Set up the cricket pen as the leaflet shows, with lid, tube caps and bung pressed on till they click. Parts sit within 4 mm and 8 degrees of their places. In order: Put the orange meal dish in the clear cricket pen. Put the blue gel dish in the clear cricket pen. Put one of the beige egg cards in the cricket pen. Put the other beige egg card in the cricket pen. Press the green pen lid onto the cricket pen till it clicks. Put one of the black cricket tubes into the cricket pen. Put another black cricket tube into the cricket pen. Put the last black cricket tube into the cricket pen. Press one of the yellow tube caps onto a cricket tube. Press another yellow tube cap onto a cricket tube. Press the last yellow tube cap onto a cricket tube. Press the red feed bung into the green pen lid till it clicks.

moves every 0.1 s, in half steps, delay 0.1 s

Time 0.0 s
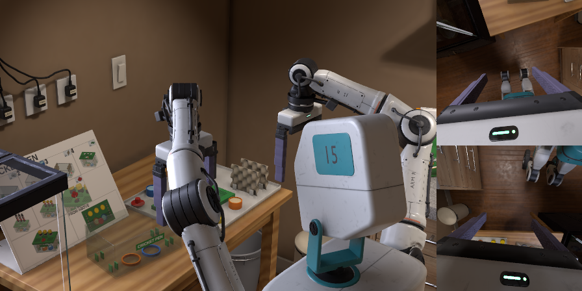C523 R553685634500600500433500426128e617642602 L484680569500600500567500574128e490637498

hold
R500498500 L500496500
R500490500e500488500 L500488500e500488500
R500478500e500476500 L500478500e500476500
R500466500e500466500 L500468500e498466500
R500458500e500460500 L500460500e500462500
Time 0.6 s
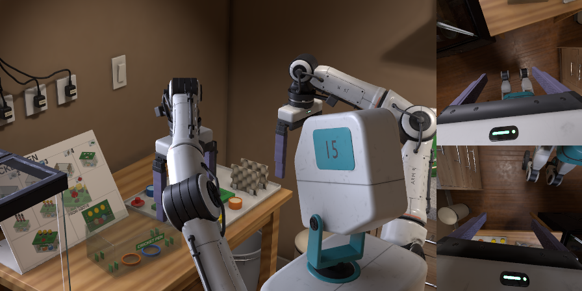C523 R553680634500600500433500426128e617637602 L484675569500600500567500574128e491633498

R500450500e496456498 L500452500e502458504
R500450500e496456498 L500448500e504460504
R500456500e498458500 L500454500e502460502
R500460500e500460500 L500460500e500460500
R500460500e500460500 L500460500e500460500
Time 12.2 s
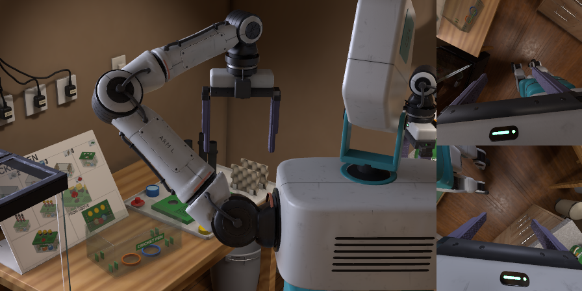C523 R617679603500600500496500600128e682632571 L513643574500600500600500504128e455600533

B521500500
B530500500
B538500499
B545500499
B551500499
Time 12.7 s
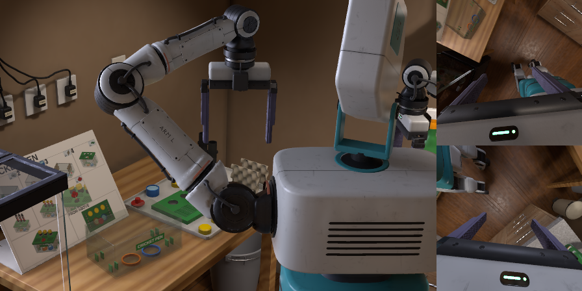C523 R616679620500600500496500600128e681632589 L512643591500600500600500504128e454600551

B557500499
B562500499
B565500500
B567500500
B569500499
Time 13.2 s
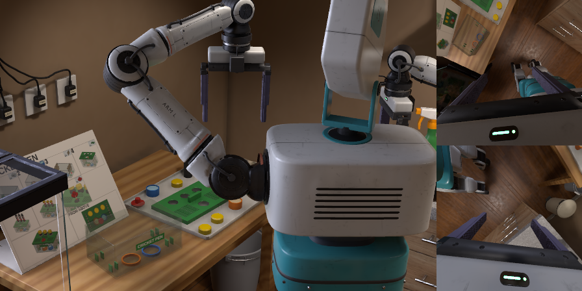C523 R615679654500600500496500600128e680632622 L511643626500600500600500504128e453600585

B570500499
B569500499
B566500499
B562500499
B558500500
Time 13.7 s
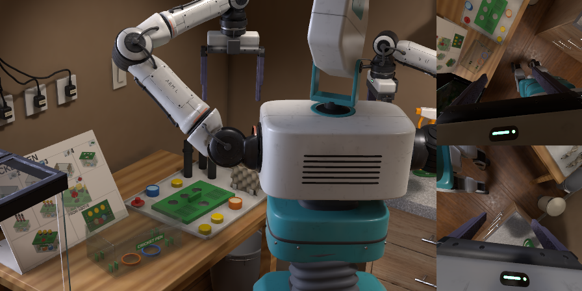C523 R614679688500600500497500600128e679632652 L510643660500600500600500503128e452600616

B553500500
B547500499
B540500499
B533500500
B524500500
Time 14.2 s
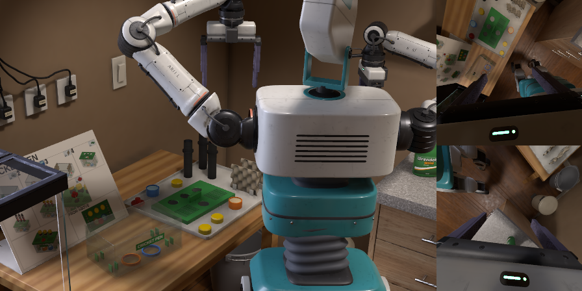C523 R614679714500600500497500600128e678632680 L509643686500600500600500503128e451600644

B515500500
hold
B501500503
B500500509
B500500517
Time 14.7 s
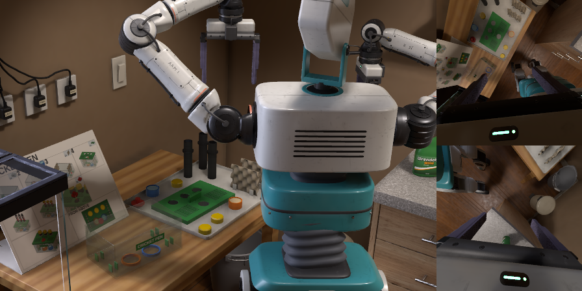C523 R612679720500600500496500600128e677632688 L509643690500600500600500504128e450600650

B500500524
R498500500 L498500500 B501500531
L498500498 B501500538
R498500502 B500500545
B500500551
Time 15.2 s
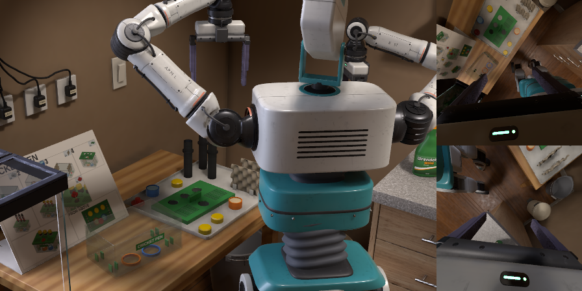C523 R601679724500600500485500599128e670632698 L501643684500600500599500515128e448600639

B500500556
B500500561
B500500566
B500500570
R498500500 B500500574
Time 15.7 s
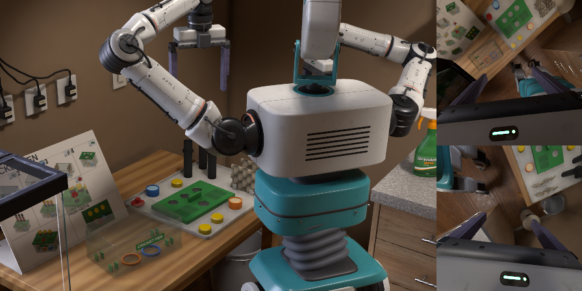C523 R572679730500600500460500592128e644632724 L486643665500600500592500540128e446601606

B500500577
B500500580
L500500498 B500500582
B500500583
B500500583
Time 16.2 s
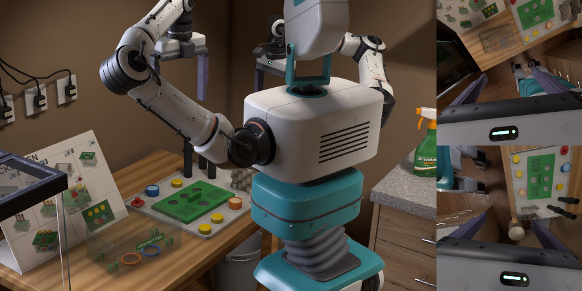C523 R541679727500600500437500577128e616632739 L476643641500600500577500563128e453601577

B500500583
B500500583
B500500582
B500500580
B500500577
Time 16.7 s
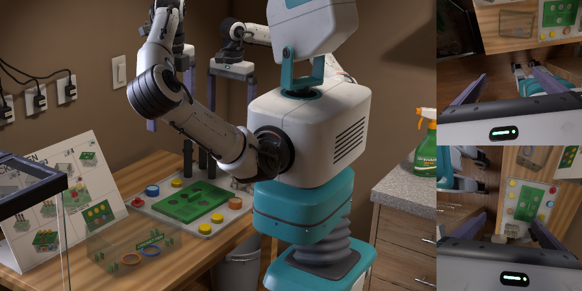C523 R509679714500600500416500554128e576632749 L474643612500600500554500584128e471601544

B500500573
B500500569
B500500566
B500500561
B500500555
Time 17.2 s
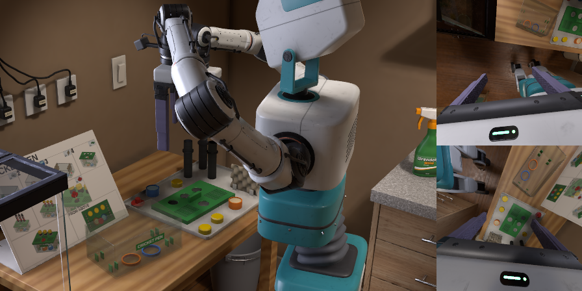C523 R484679693500600500404500527128e534631745 L479643585500600500527500596128e500601517

B500500550
R502500502 B500500544
L498500502 B500500537
B500500530
B500500523
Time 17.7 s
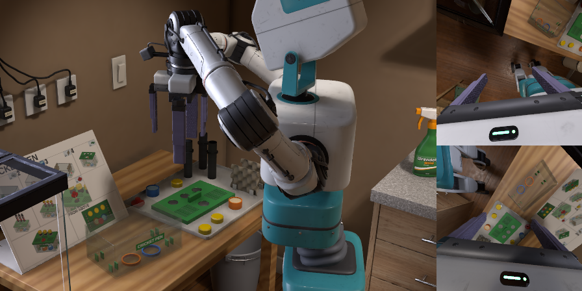C523 R473679679500600500401500512128e515632739 L485643572500600500512500599128e516600508

B500500516
B500500509
R502500502
hold
hold
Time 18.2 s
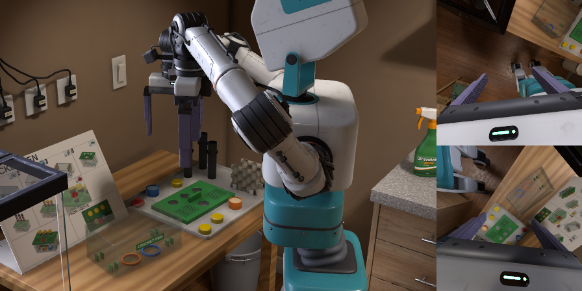C523 R471679677500600500400500509128e511632737 L487643570500600500509500600128e520600507

hold
L500500500
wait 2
R508508508500498500500
R515520517500496500500
R528538533500492500500
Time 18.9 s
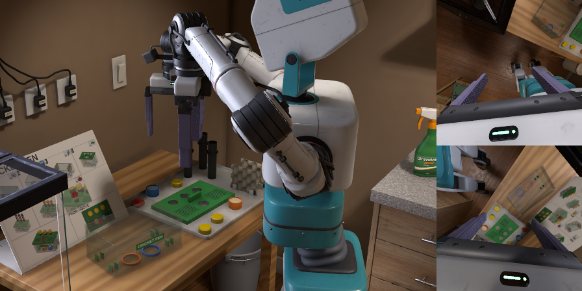C523 R473681678500600500400500507128e513633739 L487643570500600500509500600128e520600507

R540554548500490500460
R548564554500486500460
R549568558500484500460
R551570560500484500500
R551570560500482498500
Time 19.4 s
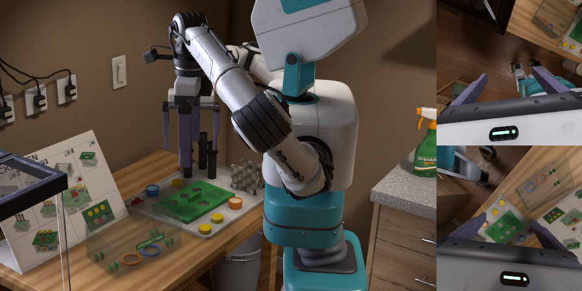C523 R484696691499600500400499496125e527641749 L487643570500600500509500600128e520600507

R551568558500482498460
R551568558500482500480
R551568560502482500500
R551568560502482498500
R551568560500482498500
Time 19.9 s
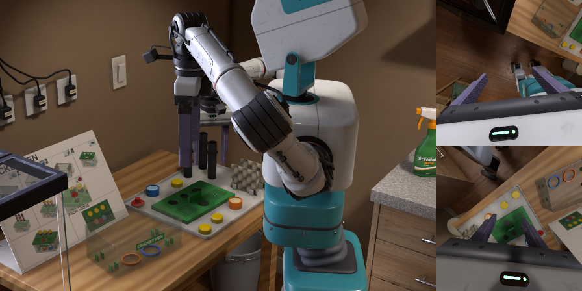C523 R498715708500600500402500478072e553649756 L487643570500600500509500600128e520600507

R551570560500482500500
R549572558502484500500
R549574556502486500500e571498489
R546576554500488500500e559498489
R540576548500492500500e541496490
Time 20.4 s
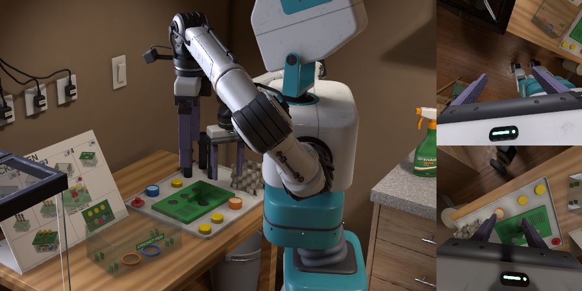C523 R513737725500600500407500463072e579650754 L487643570500600500509500600128e520601507

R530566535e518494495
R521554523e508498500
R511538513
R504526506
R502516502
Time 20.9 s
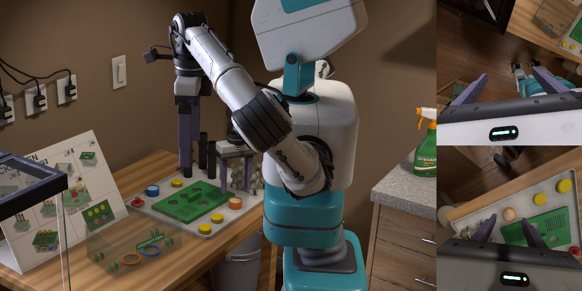C523 R518750731500600500408500461072e581649754 L487643570500600500509500600128e520600507

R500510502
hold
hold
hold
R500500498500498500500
